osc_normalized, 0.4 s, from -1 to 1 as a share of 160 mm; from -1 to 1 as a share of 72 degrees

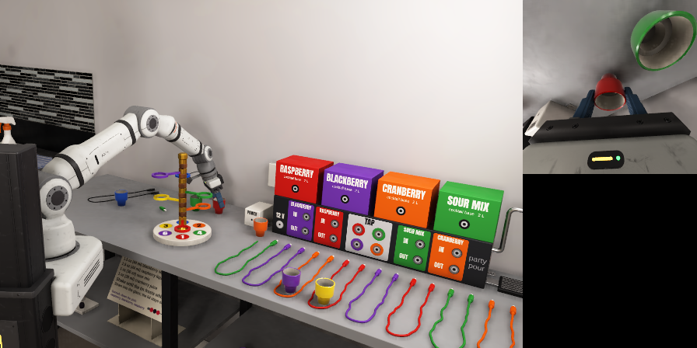R 691 -438 907, 14 -32 -94, 93 38 1, 53. Base. Camera -1110 -522 1518, 97 -5 -26, -4 -100 5

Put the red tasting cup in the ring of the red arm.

[-0.003, 0.002, 0.001, 0.000, 0.000, 0.000, 0.22, 0.000, 0.000, 0.000]
